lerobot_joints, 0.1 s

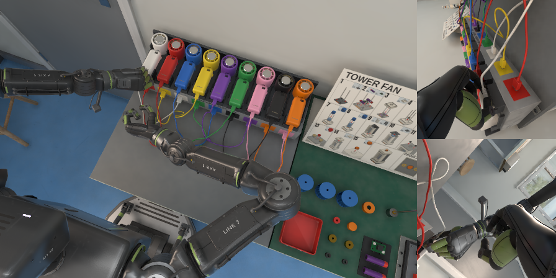R joints 98 39 -116 124 -56 -18 43, 440 59 181, 80 60 -1, -58 79 -21, 6, tips 18 32 107, 18 62 108, 6 44 74, -10 40 66, -21 39 59. L joints 103 45 -122 104 20 -11 12, 593 115 98, 82 -1 -57, 2 100 1, 0, tips 19 -37 105, 19 -57 107, 6 -45 62, -10 -43 56, -22 -42 51. Torso joints 343. Base. Camera 174 -274 951, 30 10 -95, 34 -94 1
{"right_j1.pos": 97.7, "right_j2.pos": 39.1, "right_j3.pos": -116.3, "right_j4.pos": 123.6, "right_j5.pos": -56.3, "right_j6.pos": -17.6, "right_j7.pos": 42.7, "right_grip.pos": 6, "right_thumb_x.pos": 17.5, "right_thumb_y.pos": 32.2, "right_thumb_z.pos": 106.8, "right_index_x.pos": 18.1, "right_index_y.pos": 61.8, "right_index_z.pos": 107.7, "right_middle_x.pos": 6.1, "right_middle_y.pos": 43.8, "right_middle_z.pos": 74.4, "right_ring_x.pos": -10.2, "right_ring_y.pos": 39.7, "right_ring_z.pos": 66.0, "right_little_x.pos": -21.2, "right_little_y.pos": 39.2, "right_little_z.pos": 59.4, "left_j1.pos": 102.5, "left_j2.pos": 44.7, "left_j3.pos": -122.0, "left_j4.pos": 103.6, "left_j5.pos": 19.8, "left_j6.pos": -11.5, "left_j7.pos": 11.5, "left_grip.pos": 0, "left_thumb_x.pos": 19.0, "left_thumb_y.pos": -36.6, "left_thumb_z.pos": 104.7, "left_index_x.pos": 18.5, "left_index_y.pos": -57.4, "left_index_z.pos": 106.9, "left_middle_x.pos": 6.5, "left_middle_y.pos": -44.9, "left_middle_z.pos": 62.3, "left_ring_x.pos": -10.0, "left_ring_y.pos": -43.1, "left_ring_z.pos": 55.8, "left_little_x.pos": -22.3, "left_little_y.pos": -41.7, "left_little_z.pos": 51.3, "t1.pos": 343.0, "forward.pos": 0.0, "left.pos": 0.0, "turn_left.pos": 0.0}

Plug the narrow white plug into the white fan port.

{"right_j1.pos": 107.6, "right_j2.pos": 28.7, "right_j3.pos": -128.3, "right_j4.pos": 127.2, "right_j5.pos": -36.3, "right_j6.pos": -34.7, "right_j7.pos": 31.2, "right_grip.pos": 6, "right_thumb_x.pos": 17.5, "right_thumb_y.pos": 32.1, "right_thumb_z.pos": 106.0, "right_index_x.pos": 18.0, "right_index_y.pos": 61.7, "right_index_z.pos": 108.1, "right_middle_x.pos": 5.6, "right_middle_y.pos": 43.4, "right_middle_z.pos": 74.0, "right_ring_x.pos": -10.3, "right_ring_y.pos": 40.4, "right_ring_z.pos": 65.7, "right_little_x.pos": -21.1, "right_little_y.pos": 39.0, "right_little_z.pos": 59.3, "left_j1.pos": 102.6, "left_j2.pos": 44.4, "left_j3.pos": -122.2, "left_j4.pos": 102.9, "left_j5.pos": 19.9, "left_j6.pos": -11.2, "left_j7.pos": 11.5, "left_grip.pos": 0, "left_thumb_x.pos": 20.0, "left_thumb_y.pos": -56.5, "left_thumb_z.pos": 92.7, "left_index_x.pos": 23.3, "left_index_y.pos": -36.1, "left_index_z.pos": 91.6, "left_middle_x.pos": 6.5, "left_middle_y.pos": -45.0, "left_middle_z.pos": 62.2, "left_ring_x.pos": -10.1, "left_ring_y.pos": -43.2, "left_ring_z.pos": 55.4, "left_little_x.pos": -21.5, "left_little_y.pos": -41.3, "left_little_z.pos": 50.7, "t1.pos": 342.9, "forward.pos": 0.1, "left.pos": 0.0, "turn_left.pos": 0.0}
